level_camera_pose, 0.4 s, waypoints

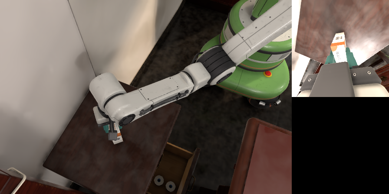R -107 741 250, -5 99 -9, 94 8 34, 36. Camera 1251, 1 90 44, 100 -1 0
R473685313495599491594508534036

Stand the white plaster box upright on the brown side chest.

R473687313495599491594508534061
